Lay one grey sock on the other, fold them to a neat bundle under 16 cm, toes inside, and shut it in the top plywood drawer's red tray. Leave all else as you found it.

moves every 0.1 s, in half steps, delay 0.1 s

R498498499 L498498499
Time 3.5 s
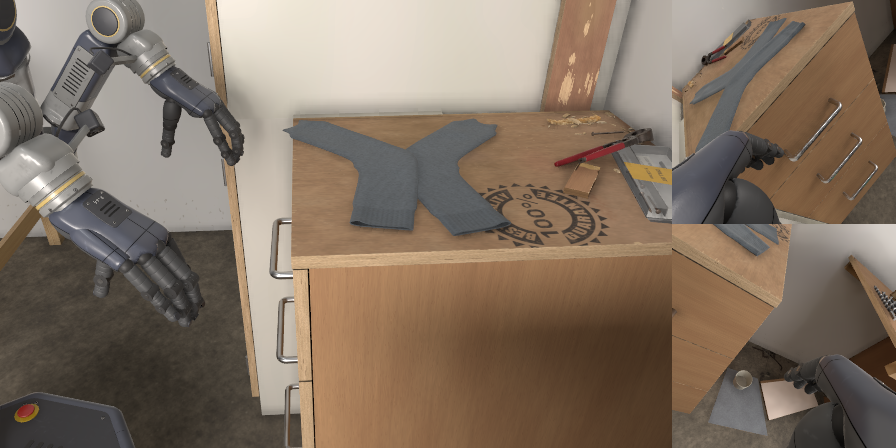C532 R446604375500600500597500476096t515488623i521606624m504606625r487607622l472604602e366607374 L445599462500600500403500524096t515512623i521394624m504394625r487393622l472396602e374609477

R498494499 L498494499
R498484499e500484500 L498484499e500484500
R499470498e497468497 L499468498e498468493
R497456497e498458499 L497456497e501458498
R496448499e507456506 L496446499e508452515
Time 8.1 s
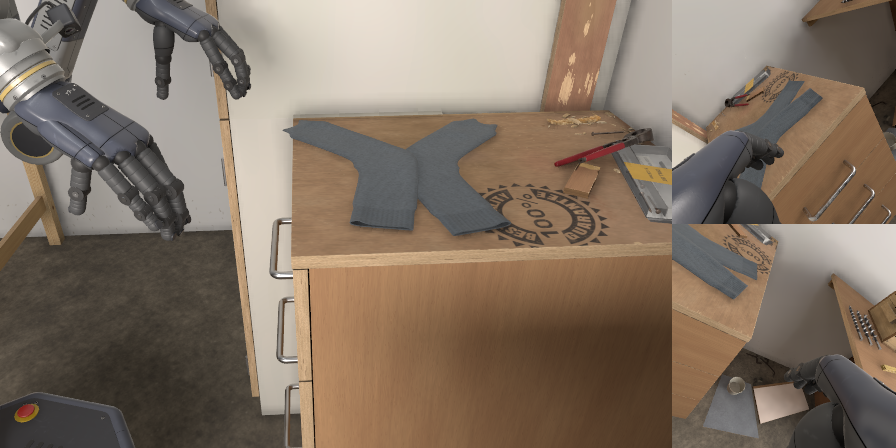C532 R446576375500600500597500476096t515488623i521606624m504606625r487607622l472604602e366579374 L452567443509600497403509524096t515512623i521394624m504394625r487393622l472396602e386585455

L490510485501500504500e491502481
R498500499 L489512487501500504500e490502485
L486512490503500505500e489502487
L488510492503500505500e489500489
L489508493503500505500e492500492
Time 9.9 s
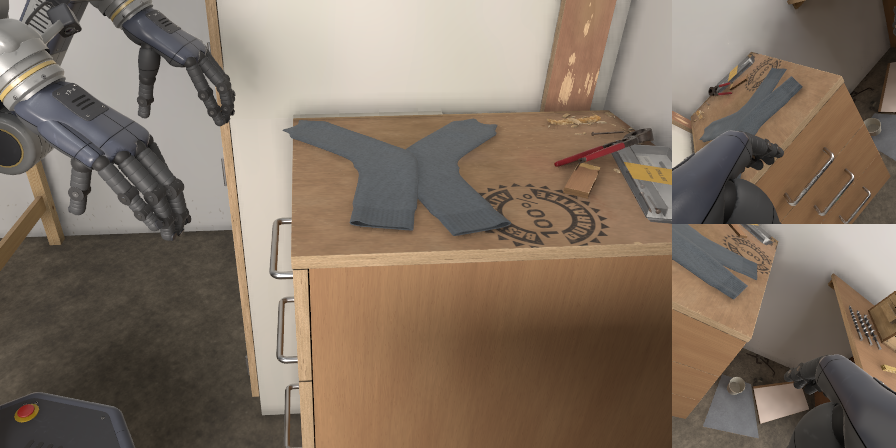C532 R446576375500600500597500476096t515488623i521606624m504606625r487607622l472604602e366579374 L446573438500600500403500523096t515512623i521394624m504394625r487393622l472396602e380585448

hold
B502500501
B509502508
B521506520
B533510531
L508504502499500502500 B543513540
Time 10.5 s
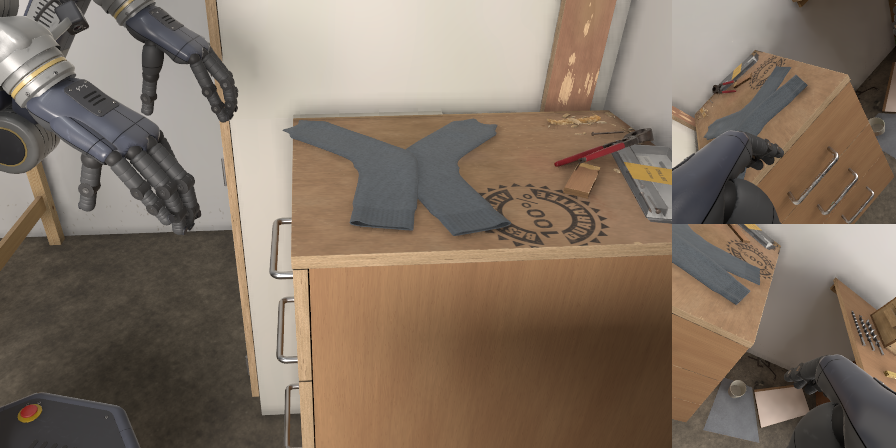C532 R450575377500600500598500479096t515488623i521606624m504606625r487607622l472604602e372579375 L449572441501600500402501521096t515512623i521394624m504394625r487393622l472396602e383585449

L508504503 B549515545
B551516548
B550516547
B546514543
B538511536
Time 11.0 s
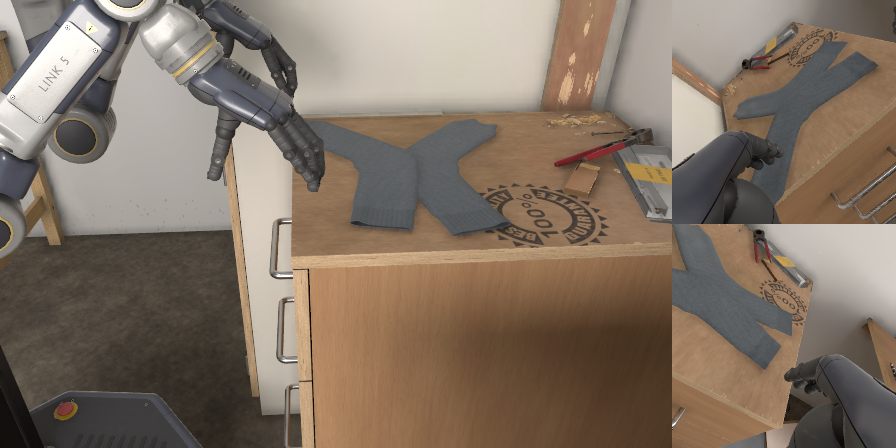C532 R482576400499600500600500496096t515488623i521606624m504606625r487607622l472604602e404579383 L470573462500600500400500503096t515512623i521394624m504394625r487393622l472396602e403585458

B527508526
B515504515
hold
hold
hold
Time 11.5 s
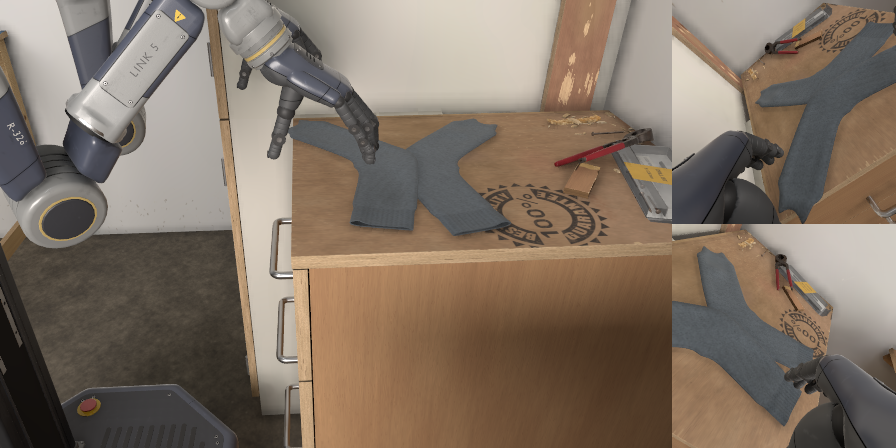C532 R495576413500600500600500505096t515488623i521606624m504606625r487607622l472604602e419579389 L478573474500600500400500495096t515512623i521394624m504394625r487393622l472396602e411585464

hold
hold
hold
hold
hold
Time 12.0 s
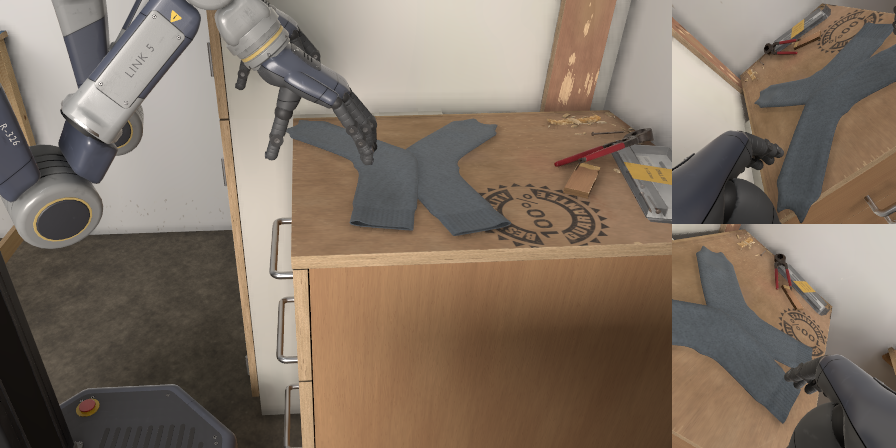C532 R495576412500600500600500505096t515488623i521606624m504606625r487607622l472604602e419579389 L478573473500600500400500495096t515512623i521394624m504394625r487393622l472396602e411585464

hold
hold
R512502496500504500500t500507501i500493501m500492500r500493500l500495503 L503502502500492500500t500493501i500507501m500508500r500508500l500505503
R527506491500510500500t500512501i500488501m500488500r500488500l500491505 L508506502500482500500t500489501i500512501m500512500r500512500l500509505
R543514487500516500500t500512501i500487501m500488500r500488500l500491504 L513512506500468500500t500488501i500513501m500512500r500512500l500509504
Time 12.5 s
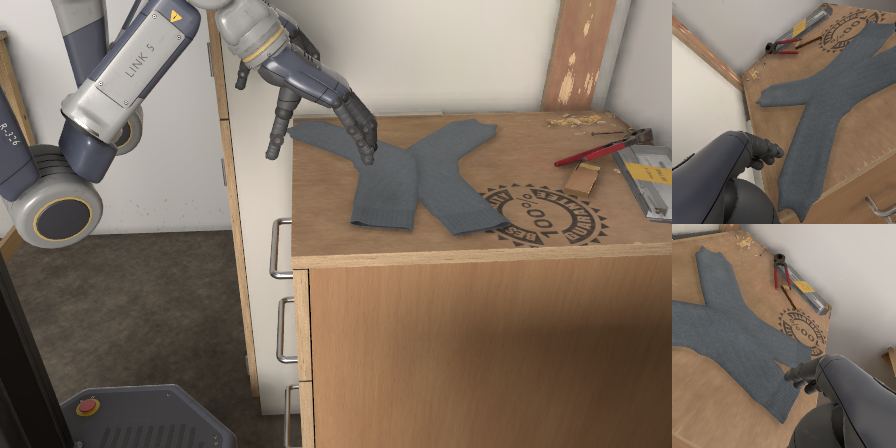C532 R496576412500600500600500503096t515489624i521604625m504605625r487605622l472603603e419579389 L478573474500600500400500492096t515511624i521396625m504395625r487395622l472397603e411585464

R557522484501520498500t500512500i500489500m500488500r500488500l501490504 L520516510500456500500t500488500i500511500m500512500r500512500l501510504
R560534483501518498500t500512500i500489500m500488500r500488500l501492503 L523522512500450500500t500488500i500511500m500512500r500512500l501508503
R554540484501516498500t500513500i500489500m500488500r500488500l500487502 L526528511501448498500t500487500i500511500m500512500r500512500l500513502
R540534489500512500500t500513500i500489500m500488500r500488500l500486501 L528536512501450498500t500487500i500511500m500512500r500512500l500514501
R524522491500506500500t500511500i500488500m500488500r500488500l500489500 L525540513500454500500t500489500i500512500m500512500r500512500l500511500
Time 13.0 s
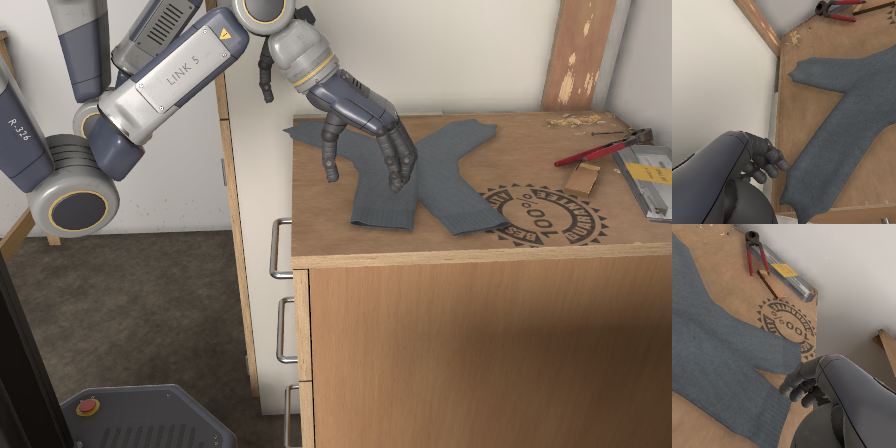C532 R511584408500600500599500487059t515510624i521584626m504584625r488584622l473587610e424577392 L484579477500600500412500453060t515491624i521416626m504416625r488416622l473413610e410586463

R509510496t500509500i500488500m500488500r500488500l500491499 L519534512500464500500t500490500i500512500m500512500r500512500l500510499
R501502498t500509500i500487500m500488500r500488500l500490500 L513522506501476498500t500491500i500513500m500512500r500512500l500510500
Rt500509500i500488500m500488500r500488500l500489500 L504510500500488500500t500491500i500512500m500512500r500512500l500511500
Rt500510500i500493500m500495500r500495500l500495500 Lt500490500i500506500m500505500r500505500l500505500
Rt500504500i500496500m500495500r500495500l500495500 Lt500497500m500502500r500505500l500505500
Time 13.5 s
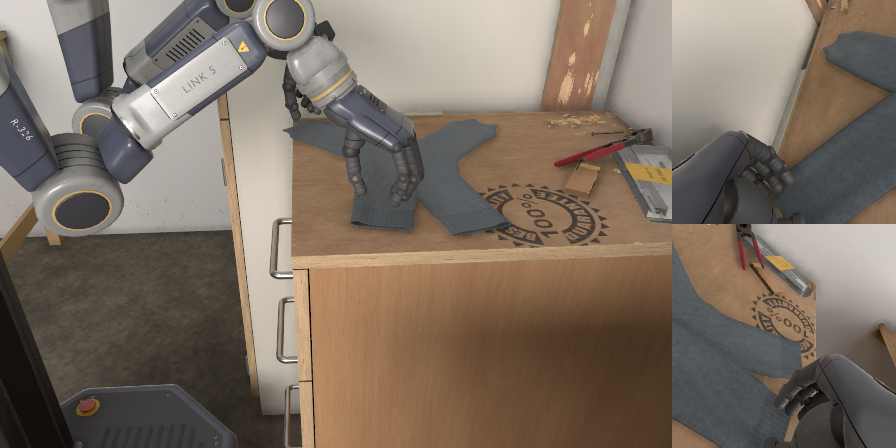C532 R514587407499600500599501484025t515525625i521565626m504565626r488566622l472568609e425577392 L489587479500600500429500429025t515475625i521435626m504435626r488434622l472432609e410586463

Rt500504500l500497500 Lt501491498i500507498m500503499
Rt500502499i500497499m500499499 Lt500498500i500502500m500503500
Rt501510497i500494498m500497499 Lt500493498i500504499m500502499
R497498498t500502499i500499499m500499499 Lt501484494i499508497m500504498
Rt500506498i500497499m500497499 Lt500499500i500501500m500501500
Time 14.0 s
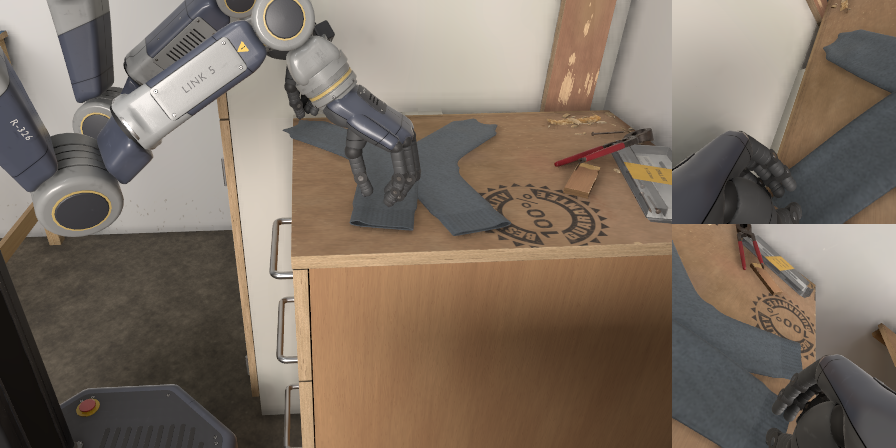C532 R514587407500600500599500485011t515533624i521558625m504561625r488561622l472563609e425577392 L489587479500600500429500429011t515467624i521441625m504439625r488439622l472437609e410586463

Rt501510497i500496498m500497499 Lt500495499i500502499m500502500
Rt501513496i500493498m500496499 Lt501492497i500504498m500503499
Rt501509497 Lt499506502i500496501m500499501
Rt499490504i500506503m500504502 Lt499509503
R498502499i500506502 L500502500
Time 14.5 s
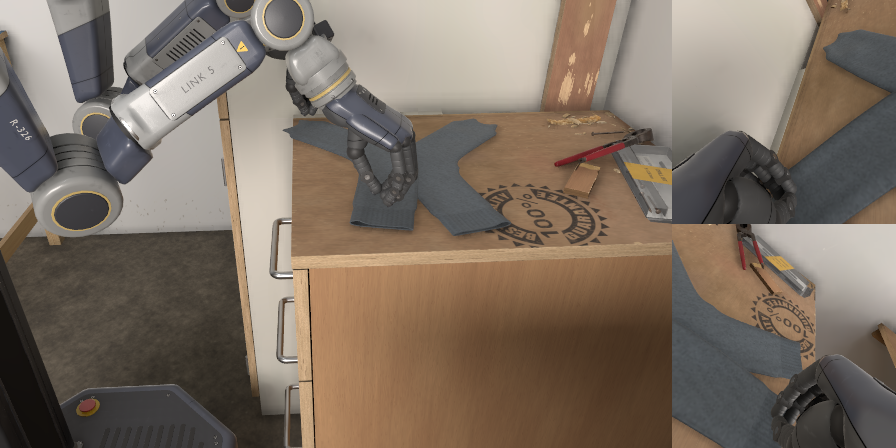C532 R514587407500600500599500485000t516544621i521554623m504556623r488561622l472563609e425577391 L489587479500600500429500429000t516457621i521445623m504443624r488439622l472437609e410586463

R498508499 L500510500
R498516499m500501500 L499518502
R499524502t500499500 L499522502i500499500
R499524502501502498500 L500522500
R500518500 L500518500
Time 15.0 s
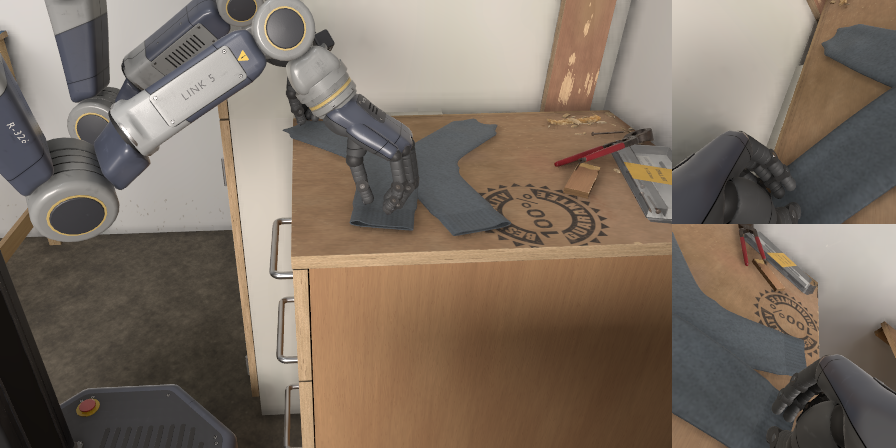C532 R514590407499600500599501485012t515533625i521560625m504560625r488561622l472563609e424578390 L489591479499600500429499429011t515466624i521440625m504440626r488439622l472437609e408586464

R498512499500500500500 L498512499
R498504499
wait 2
R498500499 L498500499
R498502499 L498502499
R498504499 L498504499
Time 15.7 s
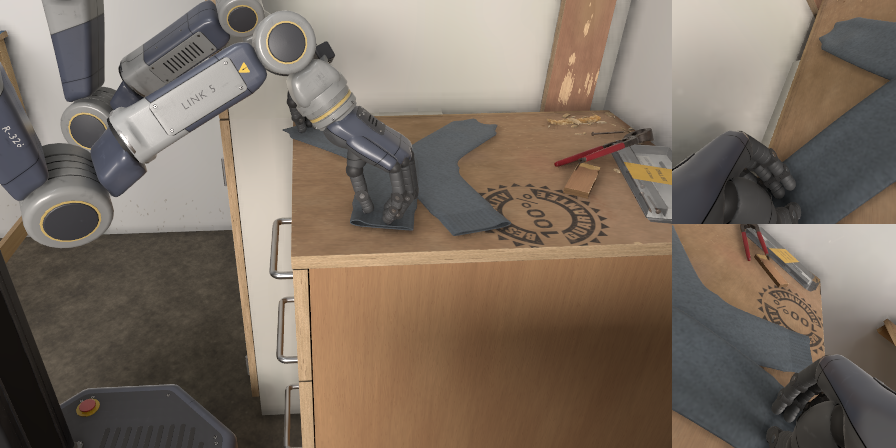C532 R514593408500600500599500484012t515533624i521560625m504560625r488561622l472563609e423579389 L489594480500600500429500429011t515466624i521440625m504440626r488439622l472437609e405586464

R498504499 L498504499m500499500
L498504499
hold
hold
R500504496 L502504497
R501504491500502500500 L507504493500502500500t501501500
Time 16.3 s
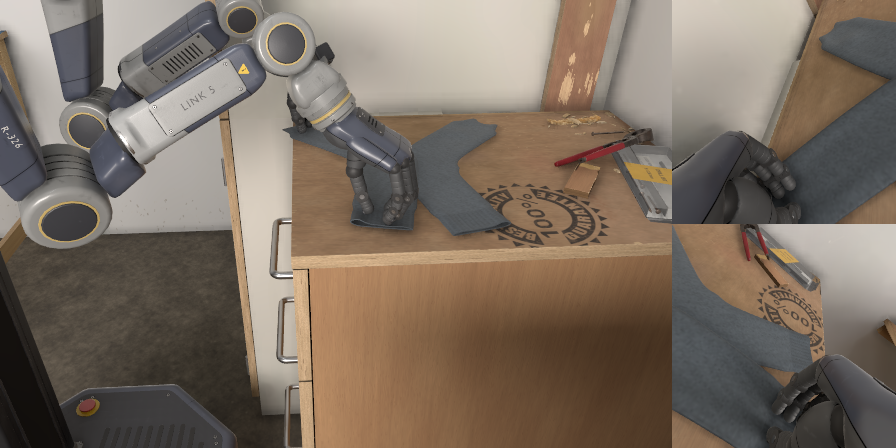C532 R514594407500600500599500484012t515533624i521560625m504560625r488561622l472563609e423579388 L489594480500600500429500429011t515466624i521440625m504440625r488439622l472437609e405586464

R501504484500506500500 L515504488500506500500i501500501
R502504478499508502500i499501500 L521502485500508500500
R503500476499506502500m500501501 L521500485500506500500m500498501
R501496479500506500500t499500500 L516496486500504500500
R496482488i500501500 L506482490500504500500i500498501
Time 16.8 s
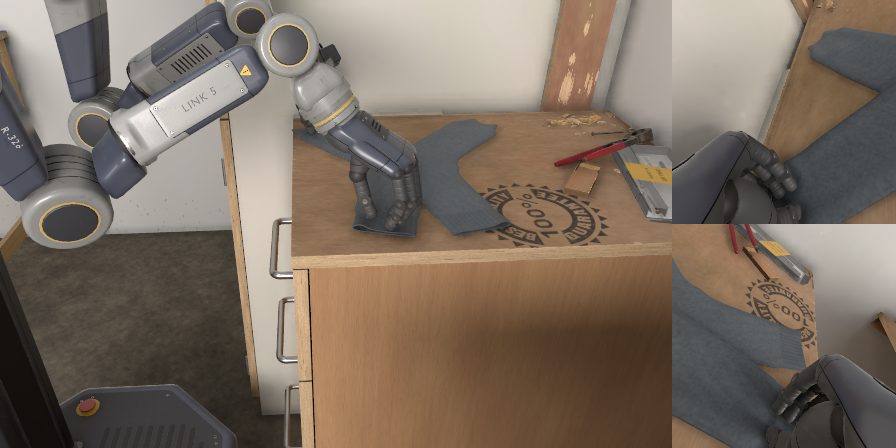C532 R515594403500600500598500479012t515533624i520560625m504560625r488561622l472563609e423579388 L494594477500600500426500433011t515467624i521441626m504440625r488439622l472437609e409586464

R493464493 L497464493i500498500
R488448497i501500500e509486524 L489448498i500500499m500501499
R485444498m500499499 L487442499
R487452499 L487454499t499500500
R492468498 L492468498
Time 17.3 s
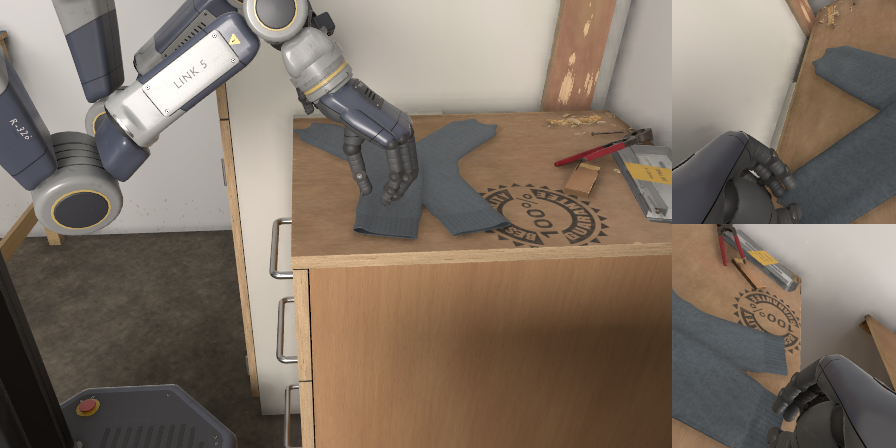C532 R513582402500600501598500478012t515533624i521561625m504560625r488561622l472563609e425577392 L493582476500600500425500434012t516467624i522440625m504439625r488439622l472437609e416585463

R496484500 L497484498
hold
R498498499
hold
R501500498t500496500i500504500m500505500r500505500l500504500 L500498500t500505500i499495500m500495500r500495500l500495500
R514498499t500493500i500507500m500507500r500507500l500507500 L514498499500506500500t500507500i499493500m500493500r500493500l500493500
